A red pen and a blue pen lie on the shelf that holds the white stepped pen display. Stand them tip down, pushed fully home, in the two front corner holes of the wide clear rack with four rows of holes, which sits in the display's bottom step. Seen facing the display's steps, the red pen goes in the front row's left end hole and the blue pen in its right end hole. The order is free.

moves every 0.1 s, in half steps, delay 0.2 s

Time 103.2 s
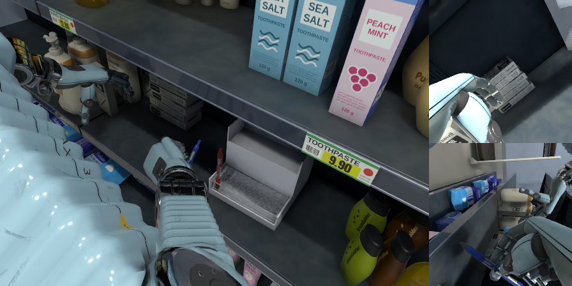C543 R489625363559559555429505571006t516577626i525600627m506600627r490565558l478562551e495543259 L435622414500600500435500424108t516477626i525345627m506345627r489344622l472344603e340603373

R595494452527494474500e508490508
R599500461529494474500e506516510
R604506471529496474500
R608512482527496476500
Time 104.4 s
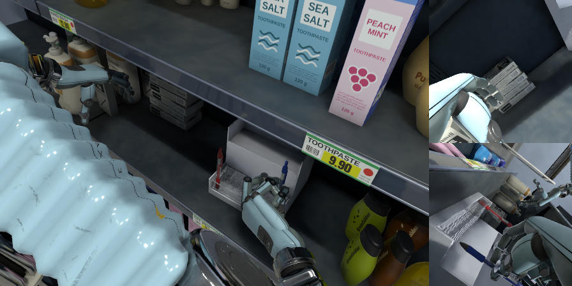C543 R534625351565506576424503565006t516577626i525600627m506600627r490565558l478562551e497559269 L435622414500600500435500424108t516477626i525345627m506345627r489344622l472344603e340603373

R500508498
R500516498502500499500
R500518500
R500518500
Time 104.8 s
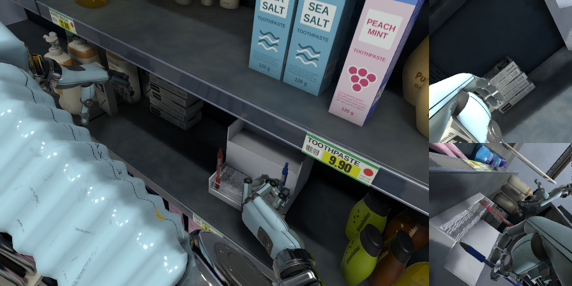C543 R534627351565505576424503565006t516577626i525600627m506600627r490565558l478562551e497561270 L435622414500600500435500424108t516477626i525345627m506345627r489344622l472344603e340603373

R500520500
R498520500
R500520500
R500520500
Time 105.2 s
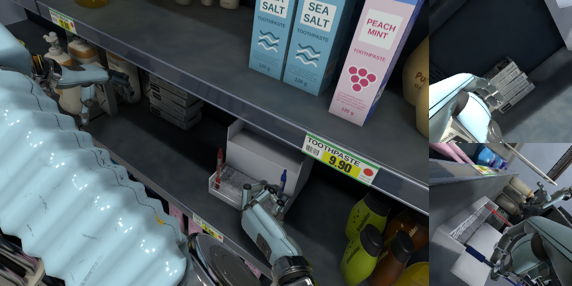C543 R534631351565504576424503565006t516577626i525600627m506600627r490565558l478562551e496565272 L435622414500600500435500424108t516477626i525345627m506345627r489344622l472344603e340603373

R500522500
R500520500
R500516500
R500512500
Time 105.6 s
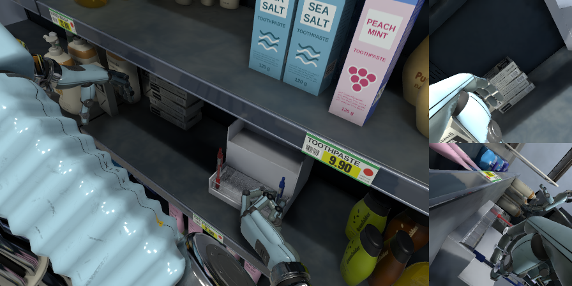C543 R534636351565504576424503565006t516577626i525600627m506600627r490565558l478562551e495570275 L435622414500600500435500424108t516477626i525345627m506345627r489344622l472344603e340603373

R500508500
R500506500
hold
hold
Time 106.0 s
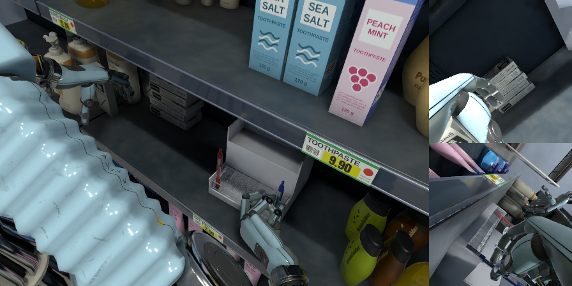C543 R534638351565504576424503565006t516577626i525600627m506600627r490565558l478562551e494572277 L435622414500600500435500424108t516477626i525345627m506345627r489344622l472344603e340603372

Rt499502499i500498499m500499500
Rt500501500i500499500
Rt500498500i500501500m500501500
Rt500496500i500504500m500503500
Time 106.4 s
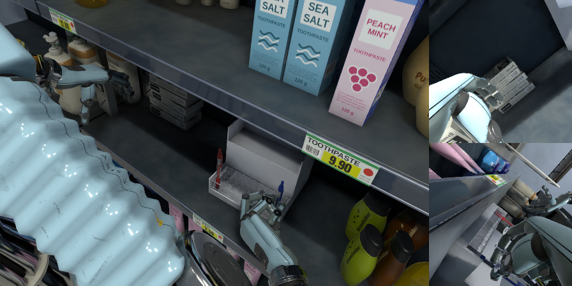C543 R534638351565505576424503565006t516577626i525600627m506600627r490565558l478562551e494572277 L435622414500600500435500424108t516477626i525345627m506345627r489344622l472344603e340603373

Rt500496501i500506500m500506500
Rt500493500i500508500m500508500r500500502l501498504
R500498500t501499500r500499509l502497505
Rt501500500i500503500r500499506l501500506
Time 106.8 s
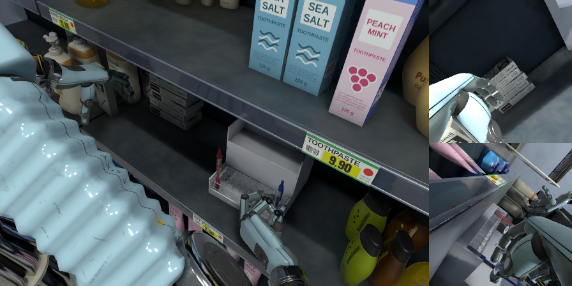C543 R534638351565505576424503565017t516572627i525606627m506605627r490564558l478562552e494572277 L435622414500600500435500424108t516477626i525345627m506345627r489344622l472344603e340603373

Rt500498501r501500504l500500504
Rr501498505l500500502
Rt500500501r501498505l501500502
Rt500501500r500499505l501501502
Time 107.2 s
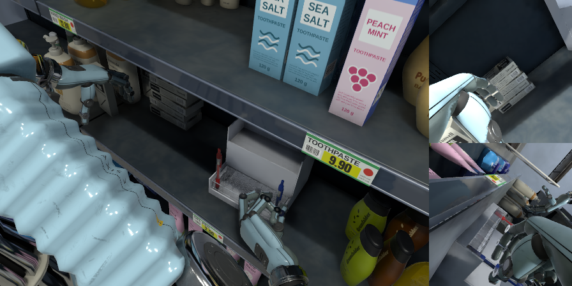C543 R534638351565505576424503565022t516570628i525609627m506609627r491563566l478560558e494572277 L435622414500600500435500424108t516477626i525345627m506345627r489344622l472344603e340603373

Rl501500502
Rt500500499l501500502
R499498498t500499499r499501501l501500502
R492498492t500499500l501500502
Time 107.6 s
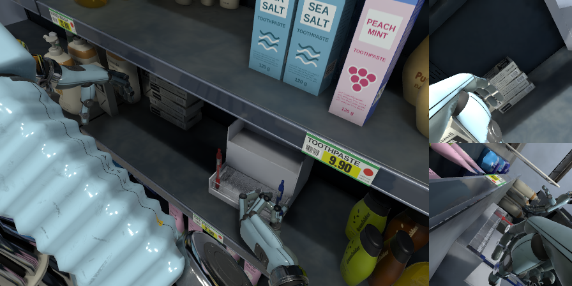C543 R534638351565505576424503565022t516571628i525609627m506609627r491562571l479560561e494572277 L435622414500600500435500424108t516477626i525345627m506345627r489344622l472344603e340603372

R484494483
R474488471
R467482461t500494499i500506500m500506500
R460480453t500495499i500507500m500507500
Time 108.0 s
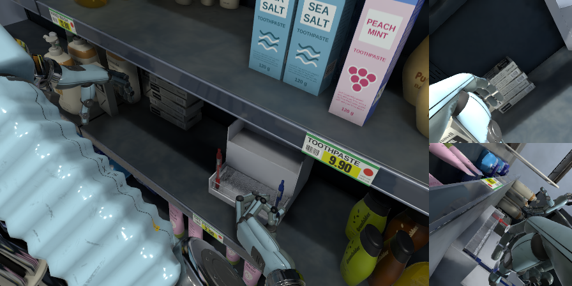C543 R530637347565505576424503565023t516570628i525609627m506609627r490563572l480560562e493569272 L435622414500600500435500424108t516477626i525345627m506345627r489344622l472344603e340603373

R459480450t500494499e491462461
R459482452
R460484455
R476490471
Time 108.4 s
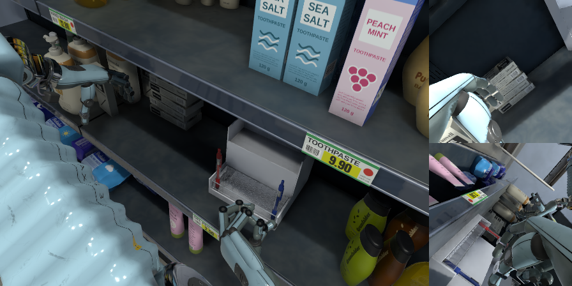C543 R521633336565505576424503565036t516563627i525615627m506615627r490563572l480560562e491561263 L435622414500600500435500424108t516477626i525345627m506345627r489344622l472344603e340603373

R492496492
hold
hold
hold
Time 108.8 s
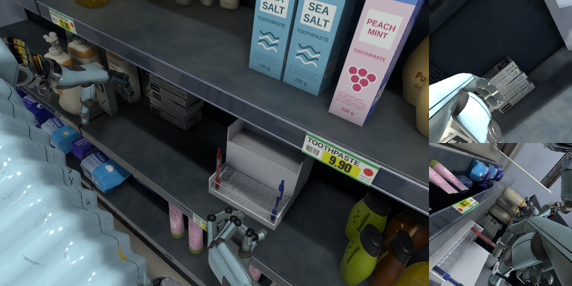C543 R518631333565505576424503565036t516563627i525615627m506615627r490563572l480560562e490559260 L435622414500600500435500424108t516477626i525345627m506345627r489344622l472344603e340603372

hold
R500500500
hold
hold
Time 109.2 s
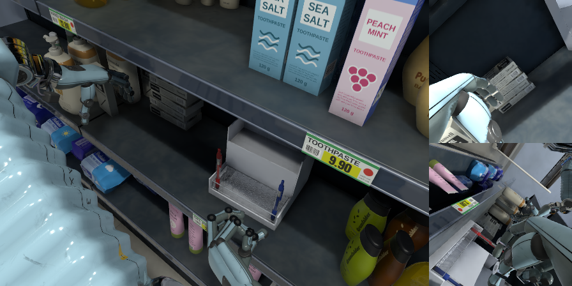C543 R518632333565505576424503565036t516563627i525615627m506615627r490563572l480560562e490559260 L435622414500600500435500424108t516477626i525345627m506345627r489344622l472344603e340603372

hold
hold
hold
hold
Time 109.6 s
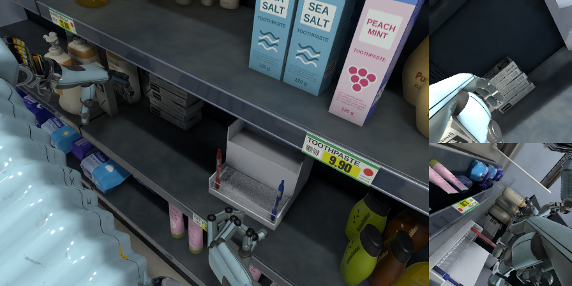C543 R518632333565505576424503565036t516563627i525615627m506615627r490563572l480560562e490559260 L435622414500600500435500424108t516477626i525345627m506345627r489344622l472344603e340603372

done
